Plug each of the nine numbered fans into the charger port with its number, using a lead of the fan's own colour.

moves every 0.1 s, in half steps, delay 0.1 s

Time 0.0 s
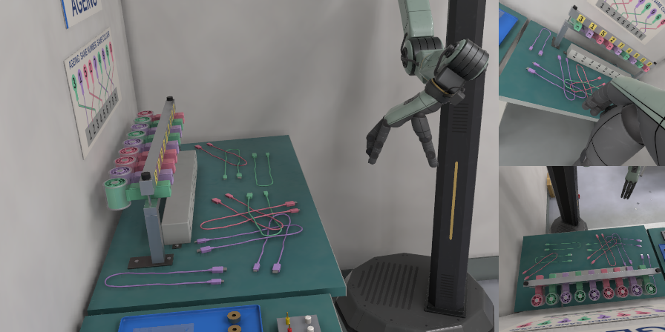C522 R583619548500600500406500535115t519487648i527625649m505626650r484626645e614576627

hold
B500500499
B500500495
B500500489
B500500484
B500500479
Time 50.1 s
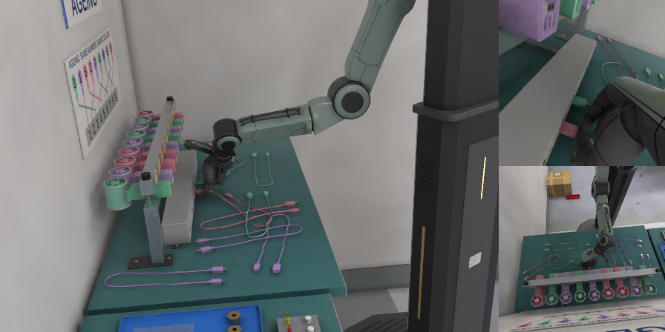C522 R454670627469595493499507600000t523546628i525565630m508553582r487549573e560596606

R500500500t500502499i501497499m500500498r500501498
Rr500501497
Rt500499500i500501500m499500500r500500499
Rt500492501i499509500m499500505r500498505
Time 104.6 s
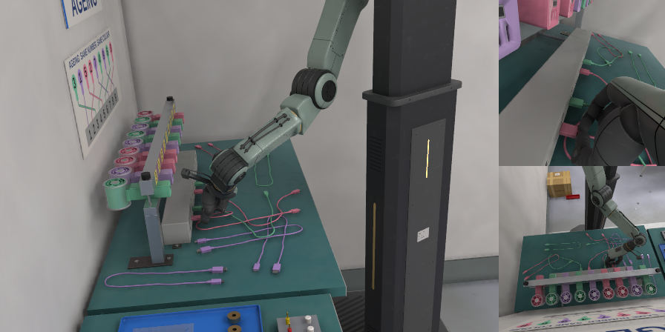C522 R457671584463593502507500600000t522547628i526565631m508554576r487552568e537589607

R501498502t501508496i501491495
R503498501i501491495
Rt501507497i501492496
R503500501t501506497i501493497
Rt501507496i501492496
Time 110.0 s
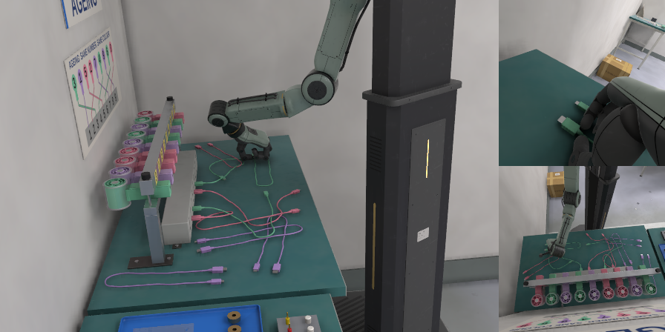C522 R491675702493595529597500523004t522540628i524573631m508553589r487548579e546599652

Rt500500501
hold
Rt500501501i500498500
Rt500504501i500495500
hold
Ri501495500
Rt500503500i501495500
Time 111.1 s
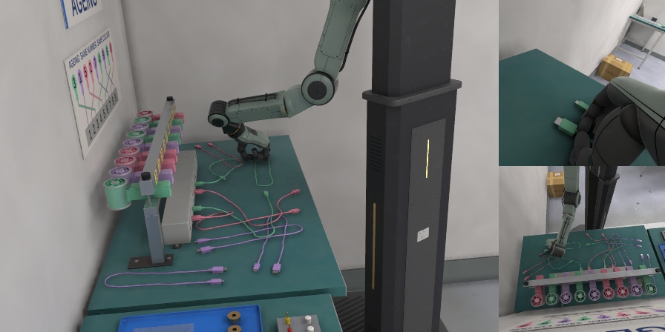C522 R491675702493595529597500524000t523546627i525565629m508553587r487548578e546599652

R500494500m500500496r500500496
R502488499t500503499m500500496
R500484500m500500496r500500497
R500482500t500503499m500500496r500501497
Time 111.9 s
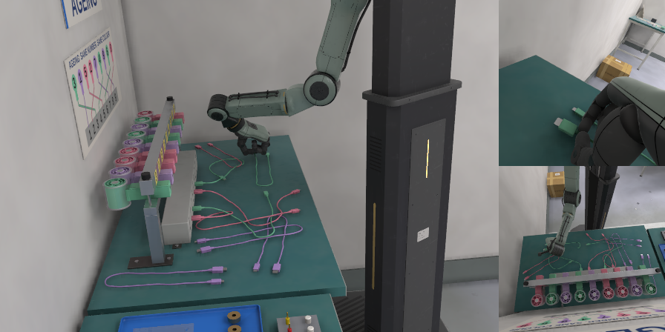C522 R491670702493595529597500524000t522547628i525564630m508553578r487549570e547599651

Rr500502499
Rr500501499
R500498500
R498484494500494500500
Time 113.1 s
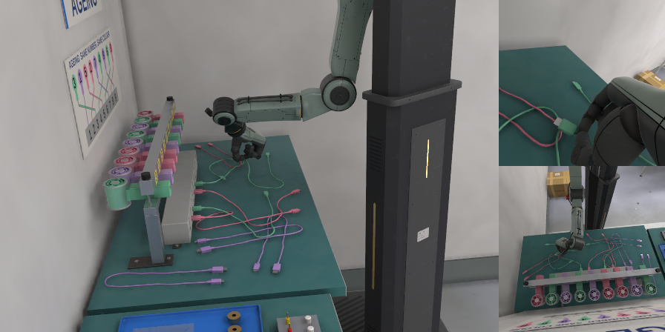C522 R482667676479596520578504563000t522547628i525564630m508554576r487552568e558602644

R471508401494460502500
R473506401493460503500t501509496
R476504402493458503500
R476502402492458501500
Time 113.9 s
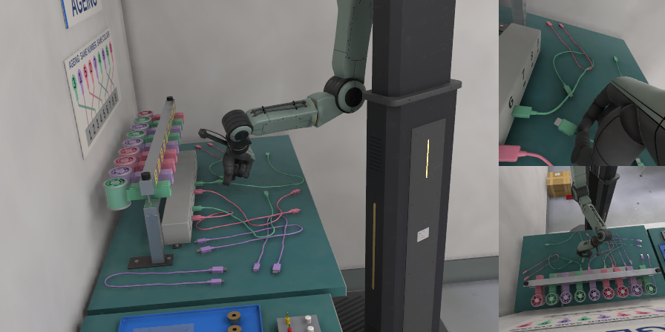C522 R472668632472596496525511596000t522547629i525564631m508554576r487552568e562602639

R477496419493458499500
R474504437493462499500
R471510456494468500500
R470516476496480500500
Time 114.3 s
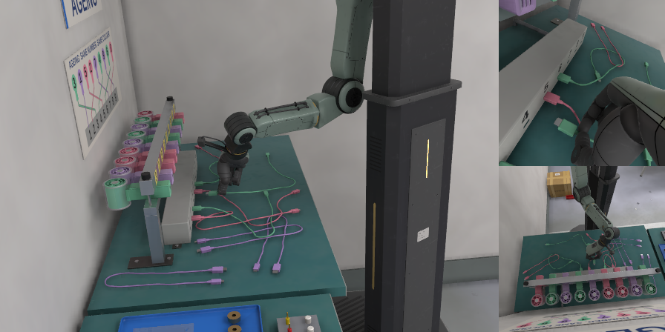C522 R467668615476596485496515599000t522547629i525564631m508554576r487552568e561602636

R475518491
R485510500498498501500
R494502500t501508496
Rt501507496i501493496
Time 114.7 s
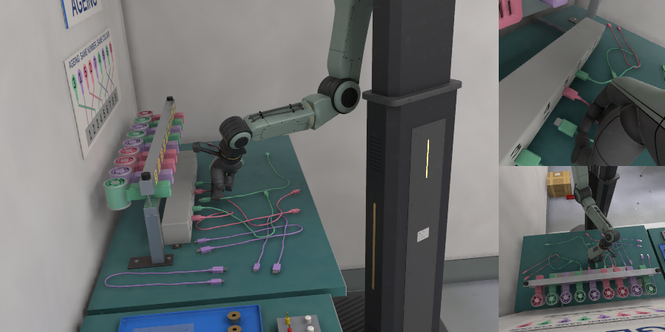C522 R462670613477596482489516598000t522547629i525564631m508554576r487552568e558601635

Rt501504498i501496498
hold
R496498500500498504500
R493496499497496508500m500500501
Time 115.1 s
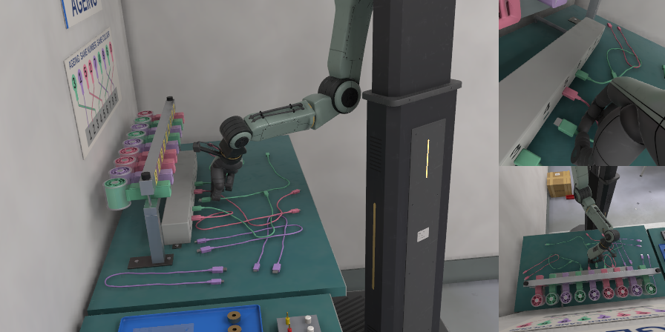C522 R462670613476595482489516598000t522547629i525564631m508554576r487552568e558601635

R491496499
R492498501
hold
hold
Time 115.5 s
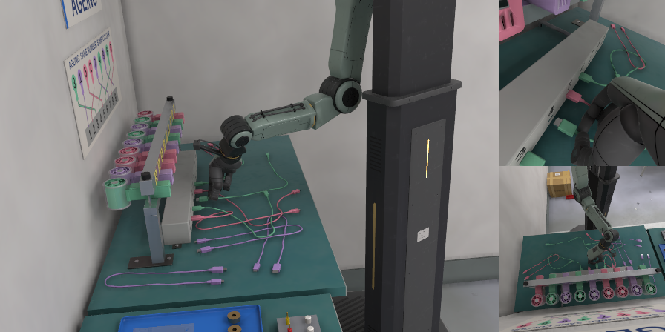C522 R460670613474594480487517598000t522547629i525564631m508554577r487552568e558602635

hold
hold
R496498500
R494498500
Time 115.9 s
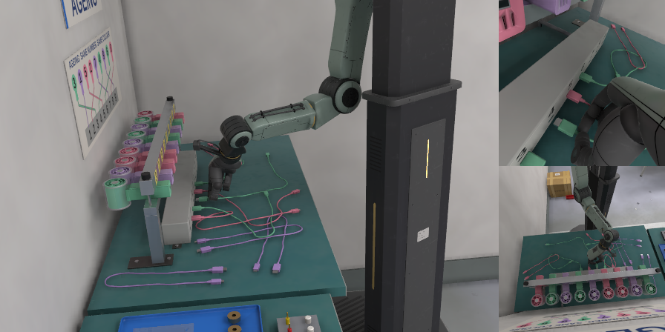C522 R460670613474594480487517598000t522547629i525564631m508554577r487552568e558602635

R491500499
R489500500
R488500498
R490500498
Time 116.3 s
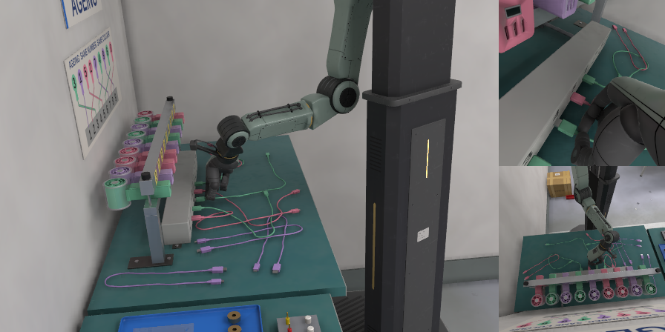C522 R458670613474594480487517598000t522547629i525564631m508554577r487552568e557601635

R486498497i501495498r500500501
R479498496t501506497i501494497
R476498495m500500499r499500500
R478498494t502507497i501492496r500500499
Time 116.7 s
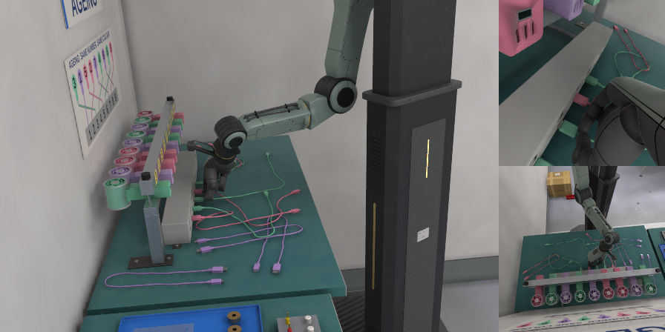C522 R456670613474595480488517598000t520547629i525564631m508554577r487552568e555601634

R482498494t503508496i502492495
Rt503509496i502491495
R495498498
R500498500
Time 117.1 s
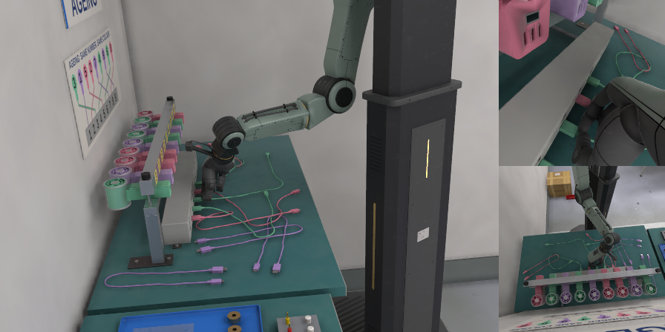C522 R455670613474595480488517598000t521547629i525565631m508554576r487552567e553601633

R504500500
R504500500
R504500500
hold
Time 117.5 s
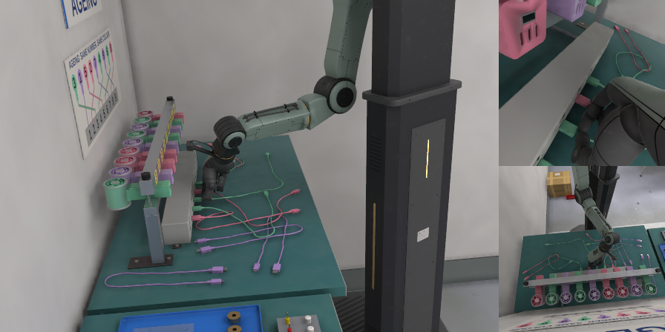C522 R456670613474594480487517598000t522547629i525564631m508554576r487552567e555601634

hold
hold
Rt501506496i501495496m500500503r500499503
Rt500498498i499502498m500499507r500497507
Rt500493500i499508499m500497510r500498508
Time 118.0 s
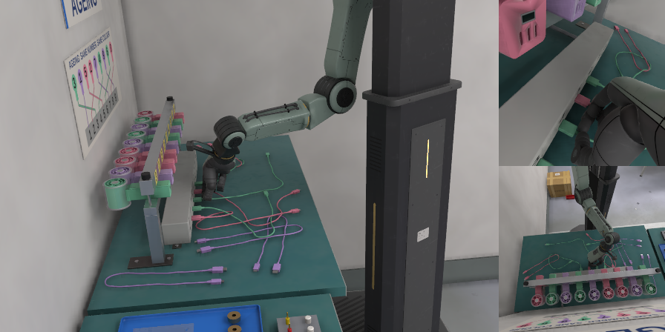C522 R456670613474594480487517598000t522547629i526565631m508554577r487551569e555601634

R503498501t500493500i498509500m500499510r500499507
Rt500494501i499507501r500499506
Rt500498500m500500503
Rm499501502
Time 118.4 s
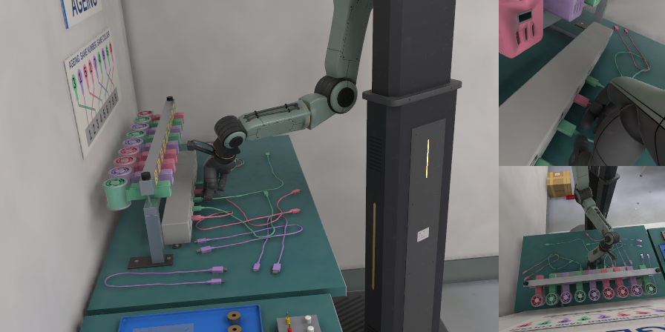C522 R456670613474594480487517598004t522540629i524573631m508552588r487549578e555601634

Ri500499500r500500501
R502492499
R507482501
R513470505500498500500
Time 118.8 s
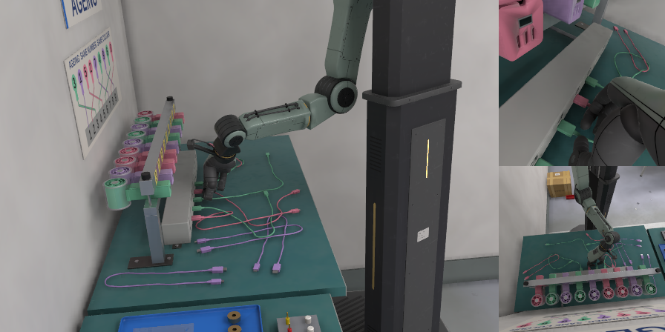C522 R456668613474594480487517598004t522540628i524573631m507552590r487548580e555601634

R518466512500494500500
R516474522502484499500
R511484530504470498500
R504492542506458498500
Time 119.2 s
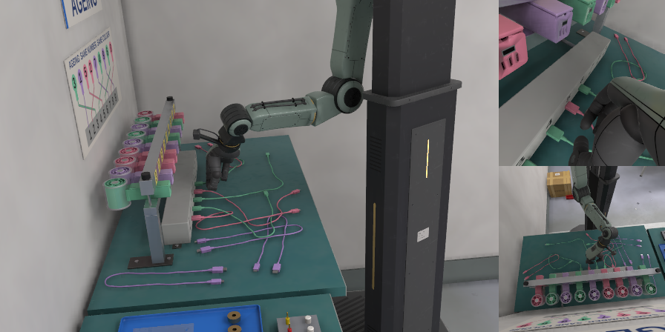C522 R460662616476595479478516596004t522540628i524573631m507553590r487548580e560602637

R503494549506452498500
R502496551506450500500
R502498551507448501500
R500498548507450501500
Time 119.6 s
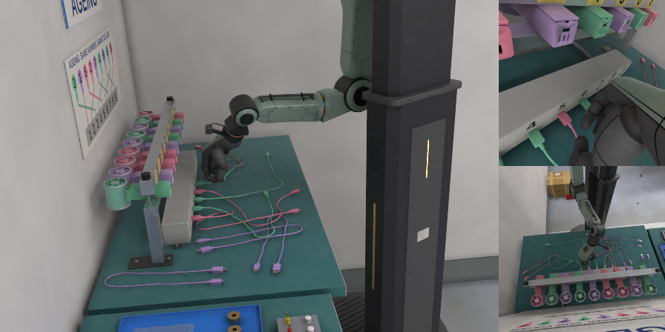C522 R461661626487596476445513582004t522540628i524573631m507553590r487548580e570603642

R500498546505454502500
R499500544505456502500
R501500543505456502500
R500498541506458504500
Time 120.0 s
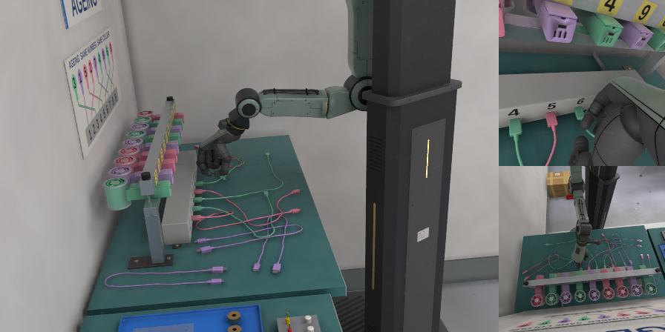C522 R461661636495597476419510558004t522540628i524573631m507553590r487548580e576603644

R500500541506458504500
R500502541505458502500
R500500541505458502500
R500500541506458504500
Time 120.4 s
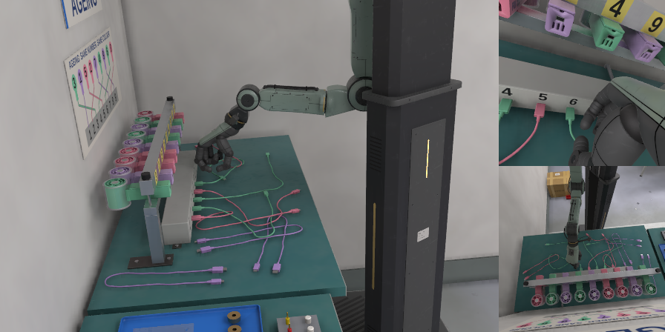C522 R461661646500598479405507530004t522540628i524573631m507553590r487548580e577603643

R498500542504458505500
R498502542504456505500
R501502543504456505500
R501504543503456503500
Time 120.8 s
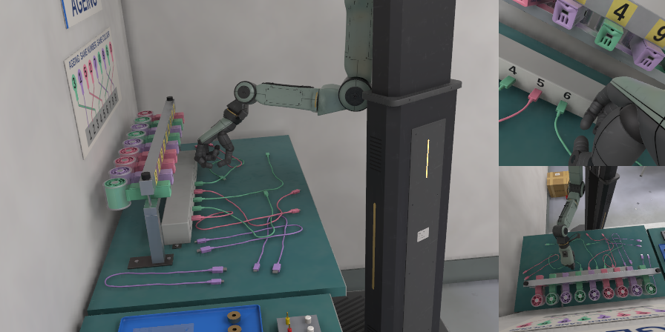C522 R461661655503598483400502497004t522540628i524573631m507553590r487548580e572603644

R499506544503456503500
R500514541502464504500
R501522532502476504500
R501528519503488501500
